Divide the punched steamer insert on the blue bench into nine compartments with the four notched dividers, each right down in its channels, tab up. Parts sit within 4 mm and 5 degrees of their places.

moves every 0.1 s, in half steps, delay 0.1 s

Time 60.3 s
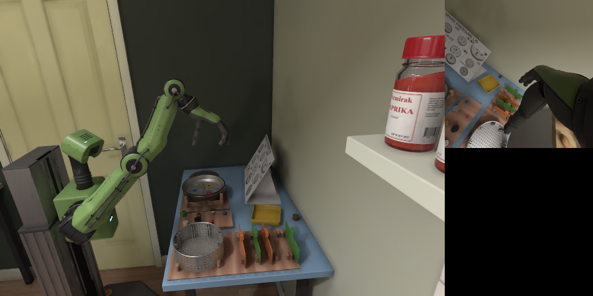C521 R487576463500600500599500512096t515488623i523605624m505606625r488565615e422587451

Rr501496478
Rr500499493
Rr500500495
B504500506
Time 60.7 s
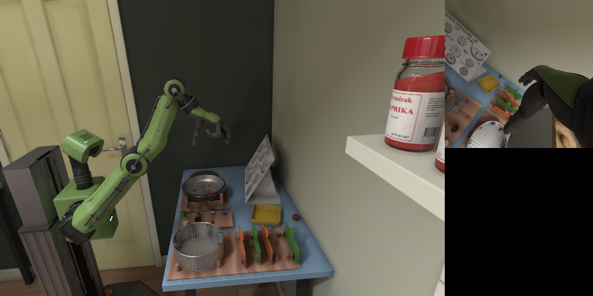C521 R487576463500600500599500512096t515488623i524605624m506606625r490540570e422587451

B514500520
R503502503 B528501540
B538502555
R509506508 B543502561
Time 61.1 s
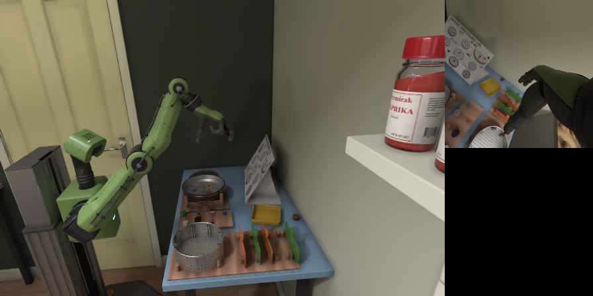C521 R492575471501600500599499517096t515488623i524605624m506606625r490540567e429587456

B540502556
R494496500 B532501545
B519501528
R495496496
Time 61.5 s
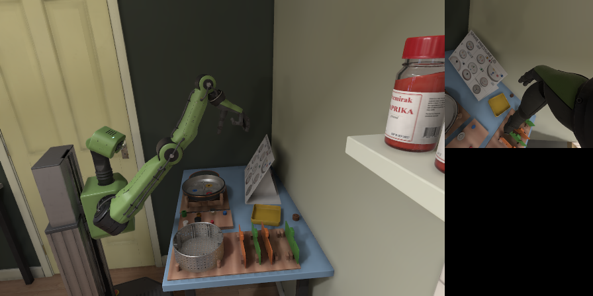C521 R509577500500600500595500532096t515488623i524605624m506606625r490540567e448587474

hold
hold
hold
hold
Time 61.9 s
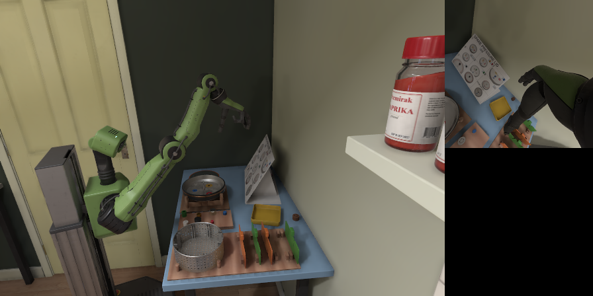C521 R509576502500600500594500534096t515488623i524605624m506606625r490540567e449587476

hold
hold
hold
R502496501e500496500
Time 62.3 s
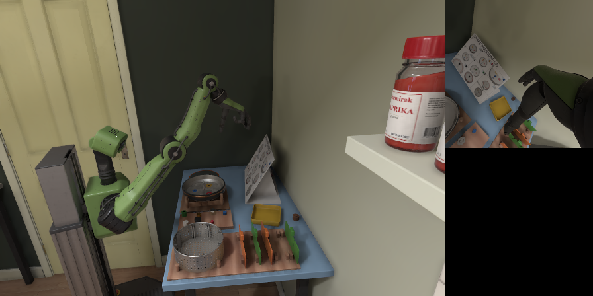C521 R510576502500600500594500534096t515488623i524605624m506606625r490540567e449587475

R500488500e500488500
R500478500e500478500
R500468500e500470500
R500460500e500460500
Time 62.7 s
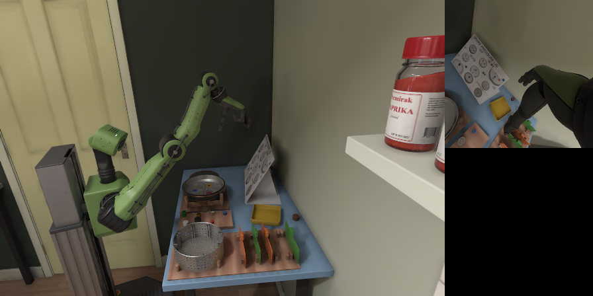C521 R510574502500600500594500534096t515488623i524605624m506606625r490540567e449584475

R500452500e488442495
R500444500e468422488
R499442502e468422488
R499446502e485438495
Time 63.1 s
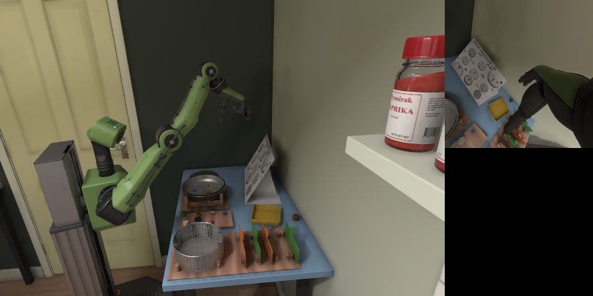C521 R510564502500600500594500534096t515488623i524605624m506606625r490540567e446572474

R502450501e496450499
R504454501e502454501
R502452501e504456501
R500452500e504458501
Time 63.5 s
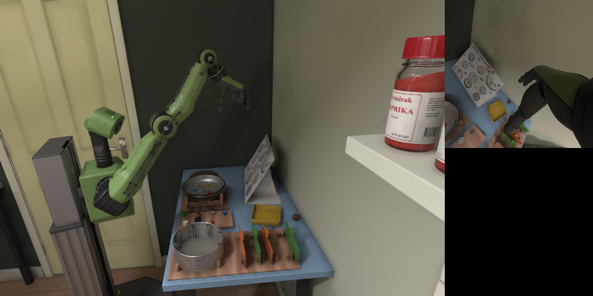C521 R510554503500600500594500534096t515488623i524605624m506606625r490540567e444560474

R500452500e503456500
R502452501e500454500
R500452500e500452500
R500450500e497452500
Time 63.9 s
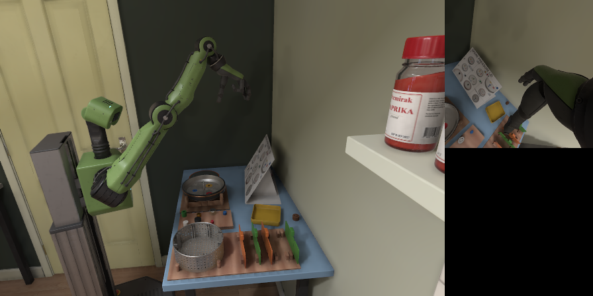C521 R510544502500600500594500534096t515488623i524605624m506606625r490540567e445551474

R500450500e498452499
R500450500e500452500
R500450500e494448498
R502452501e497450500
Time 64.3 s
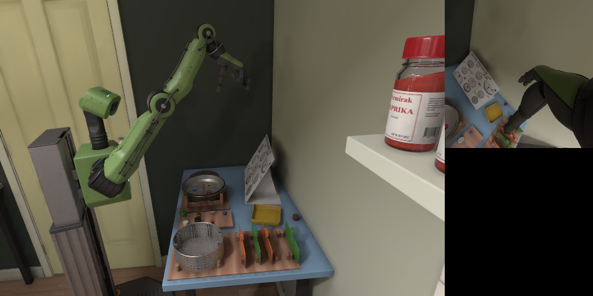C521 R510534502500600500594500534096t515488623i524605624m506606625r490540567e445541474

R500450500e497450500
R500452500e506458502
R500450500e500454500
R502450501e497450500
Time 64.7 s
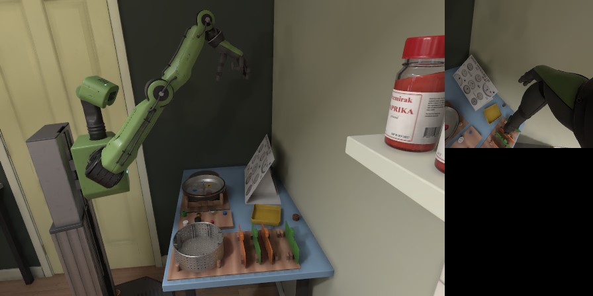C521 R510524502500600500594500534096t515488623i524605624m506606625r490540567e445531474

R500452500e498452499
R499454502e504458501
R502456501e510464504
R502460501e525480508
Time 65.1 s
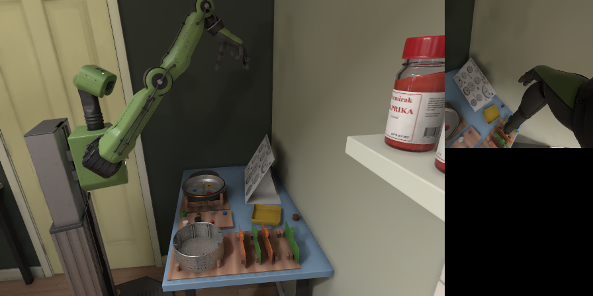C521 R510514502500600500594500534096t515488623i524605624m506606625r490540567e445521474

R500468500e534494513
R500478500e522494508
R500488500e506490502
hold
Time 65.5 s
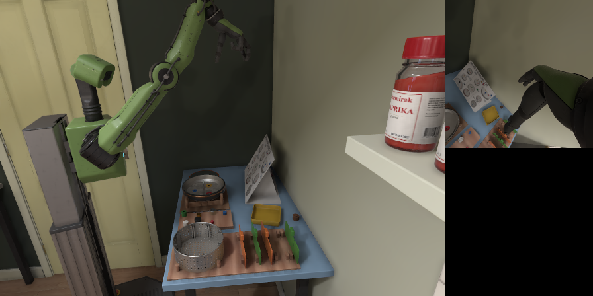C521 R510507503500600500594500534096t515488623i524605624m506606625r490540567e450518476

hold
hold
hold
R507506501t500503501i500494501m500497500
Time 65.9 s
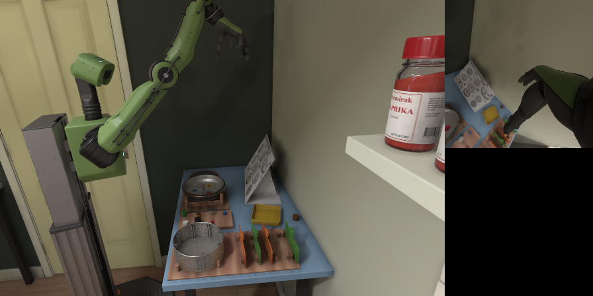C521 R510507502500600500594500534096t515488623i524605624m506606625r490540567e450517476

R515516497499500502500t500511501i500485501m500488500
R531534495496498505500t500512501i500486501
R542550491496498507500t500513500i500489500m500488500
R551568486495498509500t500511500i500489500m500488500
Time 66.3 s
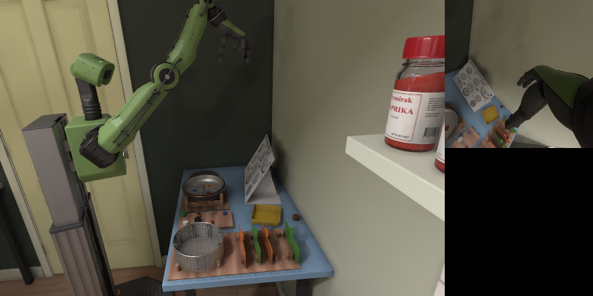C521 R513510502499600499594501534082t515497625i524592626m506597625r490540567e451519475

R560580483495498509500t500513500i500489500m500488500
R562586480t500514500i500489500m500488500
R560582480498502499500t500512500i500488500m500488500
R553576482501502490500t500510500i500488500m500488500
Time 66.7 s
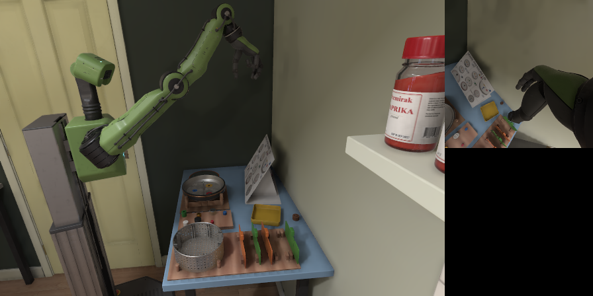C521 R524525499493600496593508535055t515512624i524580626m506583625r490540567e460528474

R545564481502502486500t500509500i500494500m500488500
R536556483502504483500t500508500i500495500m500495500
R527550481503504481500t500503500m500496500
R517550480501504480500t500503500
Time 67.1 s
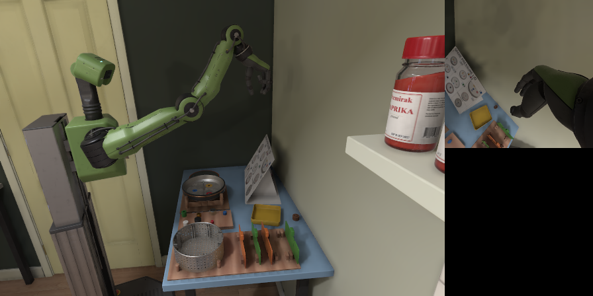C521 R534539495502600497594499534031t515523624i524569626m506569625r490540567e470549474

R511548478501504480500t500504499i500496499m500495499r500500499
R503548479501504480500t500502500i500500499m500499500
R494548476500506479500i500501500
R485550474500506479500
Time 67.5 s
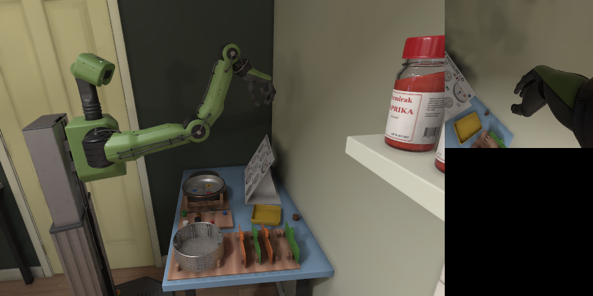C521 R538549491516599498594485531023t515527624i524565625m506566625r490540566e474569473

R481554473500506479500
R475558471499506480500
R469564465499506483500
R465574461496508486500
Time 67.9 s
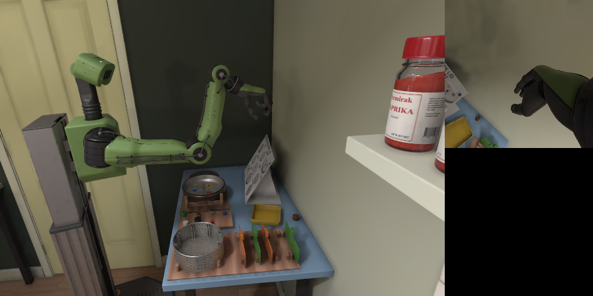C521 R534561485531595497592470527026t515527624i524568626m506567625r490540566e474589469

R463586457494508489500
R467592456493510496500
R473594455492510503500
R481596457492512509500
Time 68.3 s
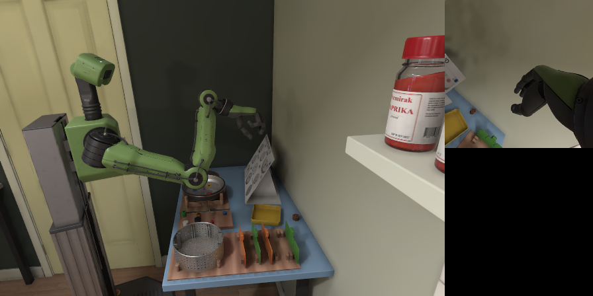C521 R528577477539592492590464523026t515527624i524568626m506567625r490540566e469610461

R486598459493512515500
R491600458491512519500
R493600459492512522500
R494600458492512522500
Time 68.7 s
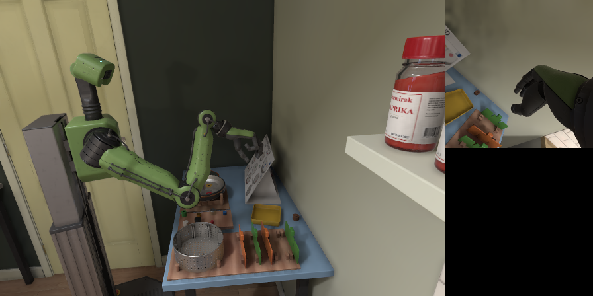C521 R524598468530594484595473517026t515527624i524568626m506567625r490540566e462624451

R496600459491512519500
R500602460494510513500
R506604463493508508500
R507602461495506503500
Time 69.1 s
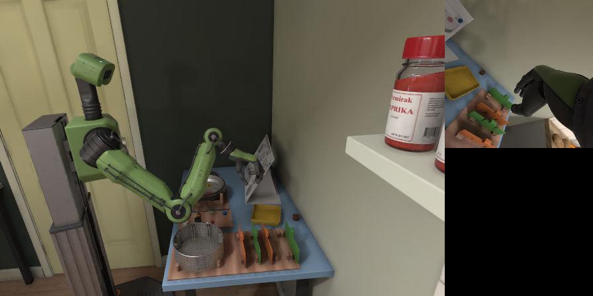C521 R523619459516596477599486510026t515527624i524568626m506567625r490540566e454633443

R507600461494506500500
R506594463496504499500
R505588467497502497500
R502572473
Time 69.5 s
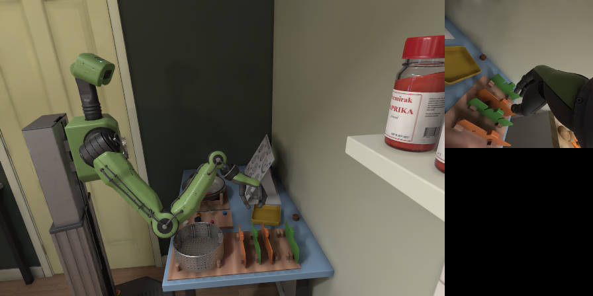C521 R524639451513595472599488506026t515527624i524568626m506567625r490540566e443641434

R501558480500502497500
R500536487500500497500
R501524493
hold
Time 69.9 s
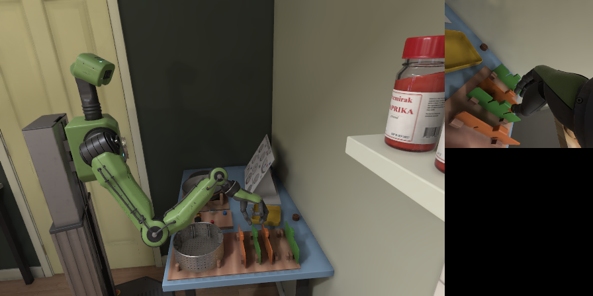C521 R525652446515595471599486506026t515527624i524568626m506567625r490540566e436644429

hold
hold
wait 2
R494506500
R492514501
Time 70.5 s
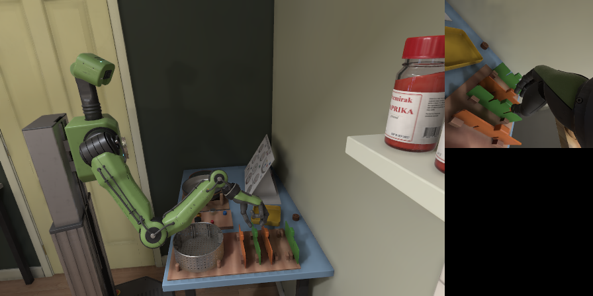C521 R525653446515595471599486506026t515527624i524568626m506567625r490540566e436644428

R493524499503500500500
R497530500
R498530499503502500500
R500524500503500500500
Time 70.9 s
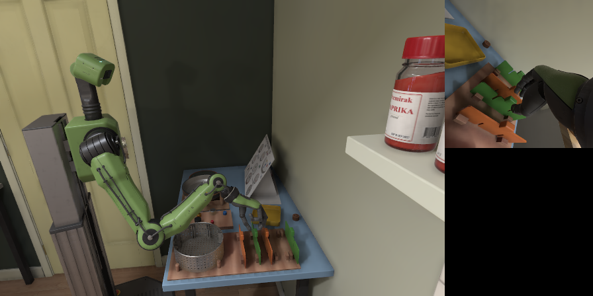C521 R524657446515595472599486506026t515527624i524568626m506567625r490540566e433646427

R500516500
R499512502
hold
hold
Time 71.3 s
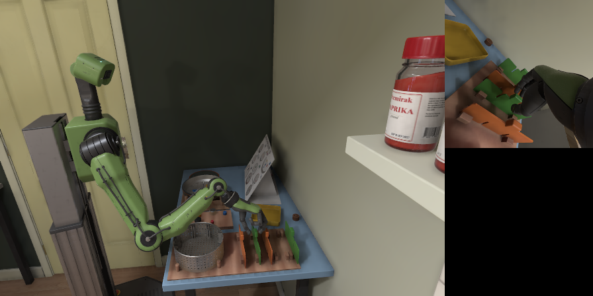C521 R524661446515595474599486506026t515527624i524568626m506567625r490540566e431647427

hold
Rt501510500i498496500m498494500
Rt501513499i498491498m498491497
Rt501514498i498491497m499491496
Rt502515496i499491497m500491496
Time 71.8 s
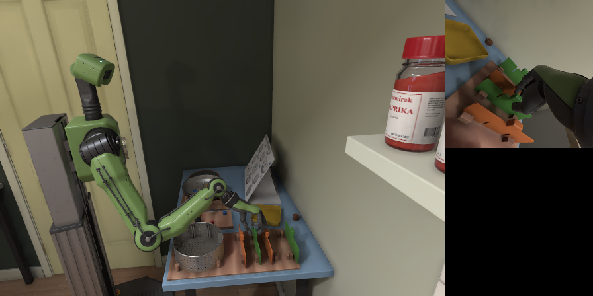C521 R523661446515595474599486506015t516534624i522564625m504562625r490540566e431647427

Rt502517495i499491497m500491496
Rt502518494i500491497m500491496
Rt501519494
Rt501519493
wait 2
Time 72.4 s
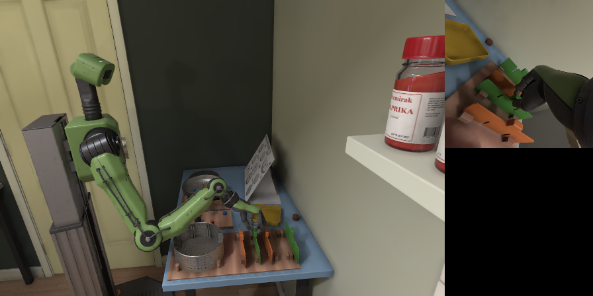C521 R523661446515595474599486506007t516538624i522559624m504560623r490540566e431647427

R501496498
R501486498e500486500
R501472498e500470500
R500456500e500458500
R500446500e503454500
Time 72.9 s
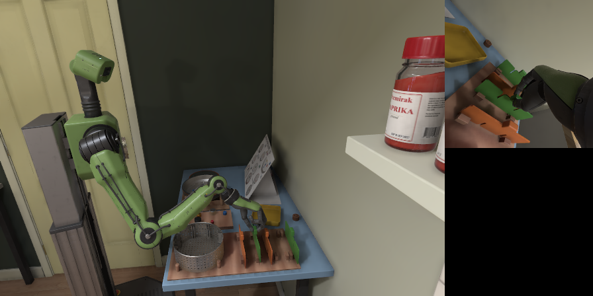C521 R524657446515595474599486506007t516538624i522559624m504560623r490540566e431644427

R500444500e504452501
R498448499e503452500
R498454499e500454500
R498454499e500454500
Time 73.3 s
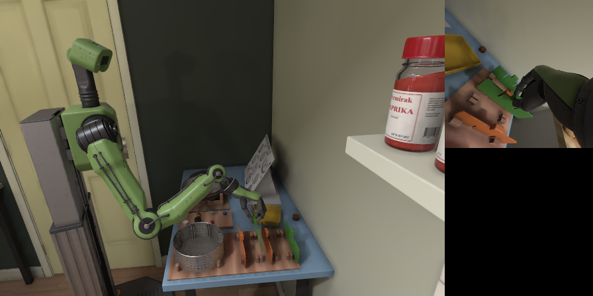C521 R524646446515595473599486505007t516538625i522559624m504560623r490540566e432634427

R500454500e500454500
R500454500e500454500
R500456500e500454500
R500456500e500454500
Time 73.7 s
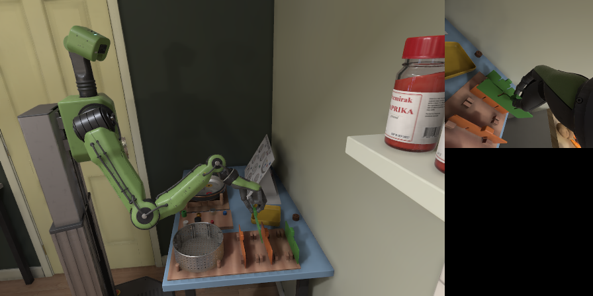C521 R524637446515595473599486505007t516538625i522559624m504560623r490540566e432625427

R500460500e497456500
R500470500e497462500
Re497480500
hold
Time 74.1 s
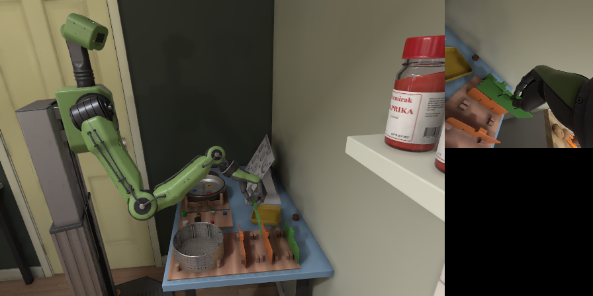C521 R524630446515595474599486506007t516538625i522559624m504560623r490540566e431616427

hold
hold
hold
R494490500
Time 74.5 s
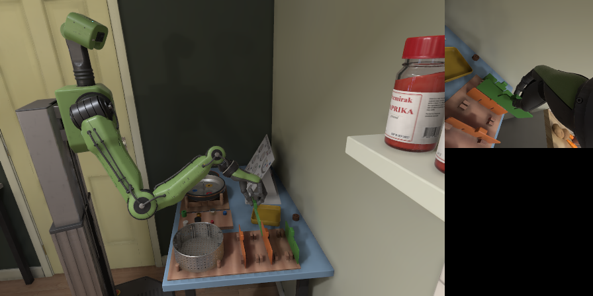C521 R524630446515595474599486506007t516538625i522559624m504560623r490540566e431615427

R487484500500502500500
R469486499
R448492500499502504500
R422496499498504506500
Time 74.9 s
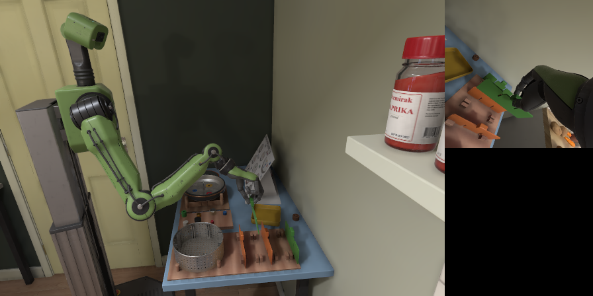C521 R520628446515595473599486505007t516538625i522559624m504559623r490540566e430615426

R405496497499504507500
R398498496500504506500
R398498496500504506500
R396500495499504507500
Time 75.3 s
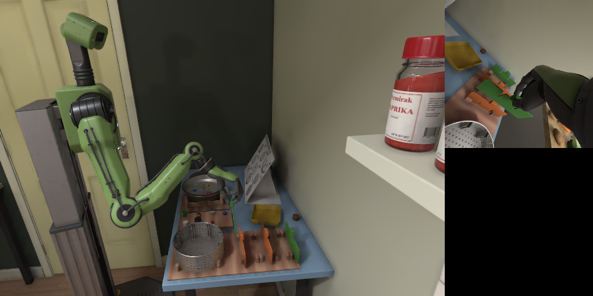C521 R500627445511596473599490502007t516538625i522559624m504559623r490540566e420617419

R398506496501502508500
R416524496502502510500
R436542495504502511500
R463552494504504511500
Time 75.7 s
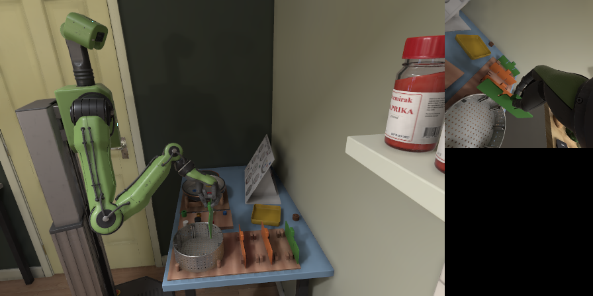C521 R481630444505596473600495500007t516538625i522559624m504559623r490540566e408616411

R483550496503502508500
R496538499503502505500
R500524500
hold
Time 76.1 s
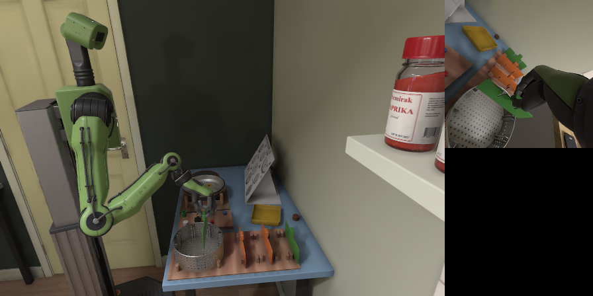C521 R477639443500597475600500498007t516538625i522559624m504559623r490540566e401617409

hold
hold
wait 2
R501504498
R501506498
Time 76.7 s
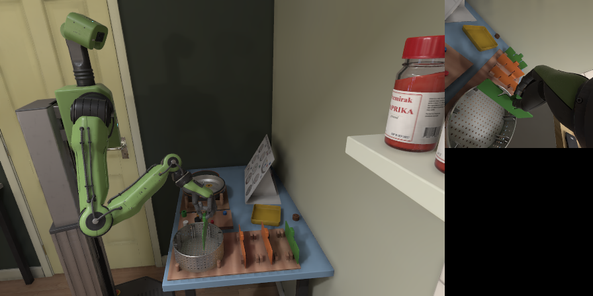C521 R478640443500597475600500498007t516538625i522559624m504559623r490540566e400617409

R501506498501498498500
hold
R498500499500500500500
hold
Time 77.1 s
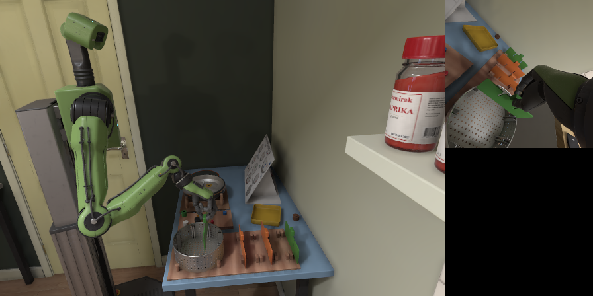C521 R478641443500597476600499499007t516538625i522559624m504559623r490540566e399616409

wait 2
R500510500e500510500
R500524500e500524500
R500542500e499538502
R502552501e496544502
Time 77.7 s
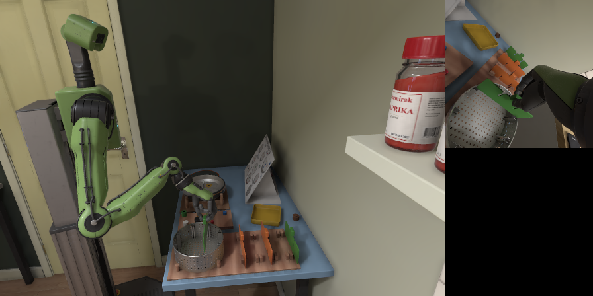C521 R478643443500597475600499499007t516538625i522559624m504559623r490540566e399618409

R499554502e496546502
R499550502e497548500
R499546502e500546500
R502544501e502546501
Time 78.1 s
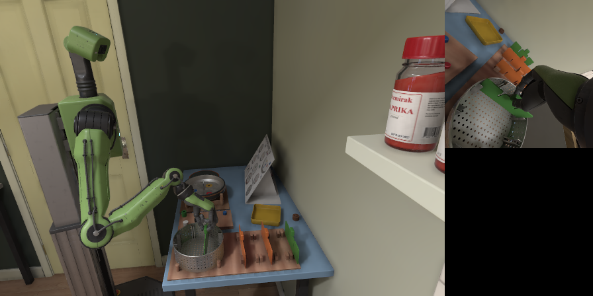C521 R478654443500597476600500499007t516538625i522559624m504559623r490540566e399628409

R502534501e504544501
R499518502e504530501
hold
hold
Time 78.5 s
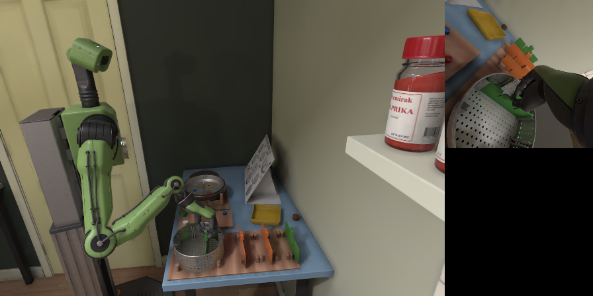C521 R478661443500597475600499499007t516538625i522559624m504559623r490540566e399636409

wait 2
Rt501516494i499493497m500493497
Rt500507498i500497499m500497499
Rt500499500i500501500m500501500
Rt500498500i500502500m500502500
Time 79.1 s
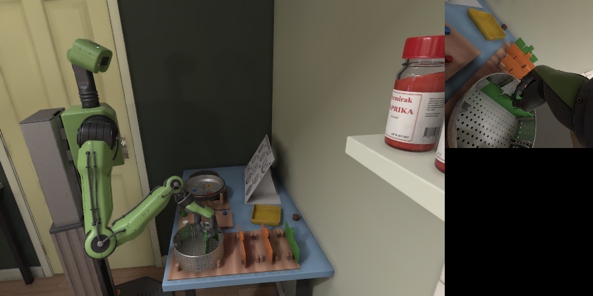C521 R478661443500597475600499499008t516537625i522560624m503560623r490540566e399637409

Rt500497500i500503500m500503500
Rt500497500i500504500m500504500
Rt500489500i501508501m501508501
Rt499491500m502507502
